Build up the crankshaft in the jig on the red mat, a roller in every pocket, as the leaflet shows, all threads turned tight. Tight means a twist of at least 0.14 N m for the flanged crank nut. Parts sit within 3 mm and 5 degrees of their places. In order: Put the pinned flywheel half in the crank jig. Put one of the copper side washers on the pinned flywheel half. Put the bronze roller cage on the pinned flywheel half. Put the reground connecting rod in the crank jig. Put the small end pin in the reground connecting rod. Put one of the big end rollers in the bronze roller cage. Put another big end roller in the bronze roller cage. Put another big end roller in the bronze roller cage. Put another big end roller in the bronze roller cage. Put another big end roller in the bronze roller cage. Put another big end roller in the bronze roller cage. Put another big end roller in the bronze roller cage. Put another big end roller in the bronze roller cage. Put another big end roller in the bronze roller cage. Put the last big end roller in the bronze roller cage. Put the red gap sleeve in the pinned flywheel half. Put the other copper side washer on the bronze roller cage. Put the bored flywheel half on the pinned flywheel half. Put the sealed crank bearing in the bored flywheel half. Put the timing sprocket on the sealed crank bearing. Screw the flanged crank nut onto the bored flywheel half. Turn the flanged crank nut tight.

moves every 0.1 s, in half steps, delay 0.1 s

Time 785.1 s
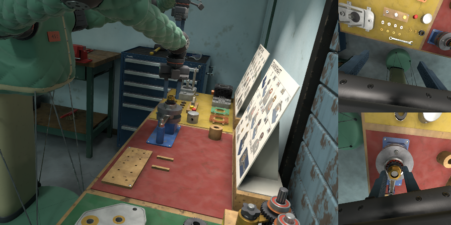C520 R511582519500600499599501514035e448489416 L515530594500600500481500402110e478497712

R497496499500420500500
R497498497500398500500e506520498
R497498497500386500500
R497498499500384500500
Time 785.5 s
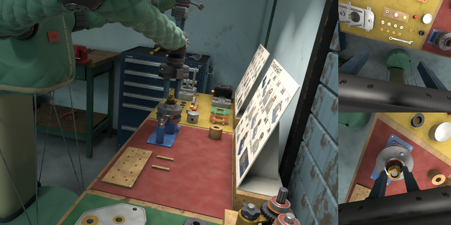C520 R511582519500600499573501568035e448491415 L515529594500600500481500402110e478497712

R497498499500386500500e506524498
R497498499500384500500
R497496499502384499500e503518497
R497498499502384499500
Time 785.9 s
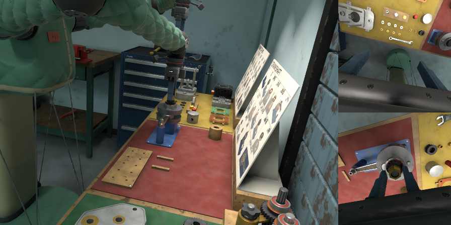C520 R511582519501600499500501600035e448494414 L515530594500600500481500402110e478497712

R497498499500384500500
R497500499500384500500e506522500
R497496499500386500500
R497496499500386500500
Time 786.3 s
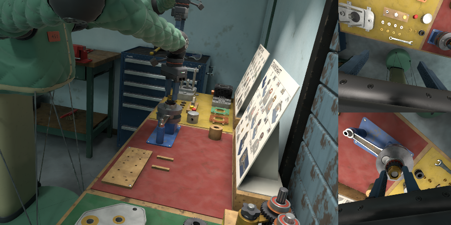C520 R511582519501600501426500568035e448497413 L515530594500600500481500402110e478497712

R497498499500386500500e507522501
R497500499502386499500
R497496499502386499500e505516502
R497496497500386500500
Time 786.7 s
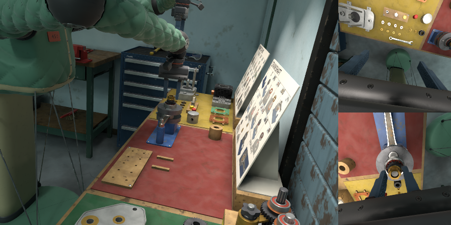C520 R511583519500600502400501492035e447500412 L515530594500600500481500402110e478497712

R497496499500384500500e508516503
R497498499500386500500
R497498499500384500500e508514503
R497500499500384500500
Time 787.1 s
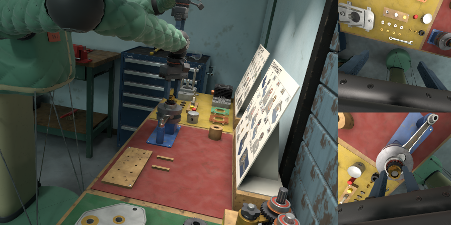C520 R511582519499600501438500422035e448502411 L515529594500600500481500402110e478497712

R497496499500384500500
R497498499500384500500e509514505
R497498497500386500500
R497498499500400500500
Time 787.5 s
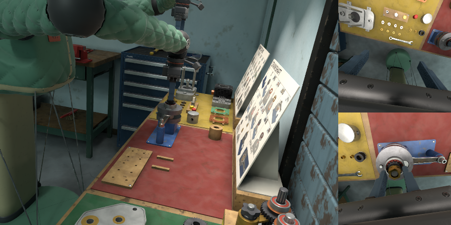C520 R511582519499600500516501401035e448504412 L515530594500600500481500402110e478497712

R497498499500422500482
R497496499500452500500e506504504
hold
hold
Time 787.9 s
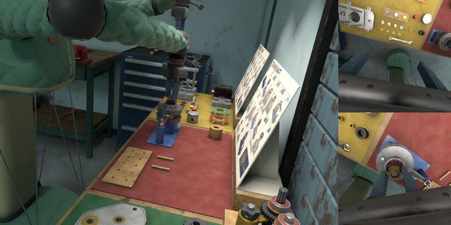C520 R511583519498600500559501419025e448505412 L515530594500600500481500402110e478497712

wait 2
R497496499500500500493
R497496499500502500504
R497496499500522500500
R497496499500548500500
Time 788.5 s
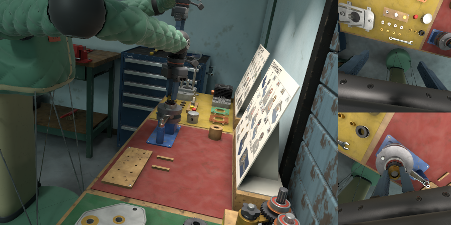C520 R511583519498600500559501419023e448504412 L515530594500600500481500402110e478497712

R497496499500578500500
R497496499499600498500e503498503
R497496499499610498500
R497496499500616500500e504494505
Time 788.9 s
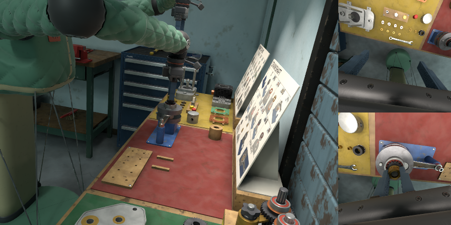C520 R511583519499600501493500400023e448503411 L515529594500600500481500402110e478497712

R497496499500614500500
R497496499500614500500e505494507
R497496499500614500500
R497496499500614500500
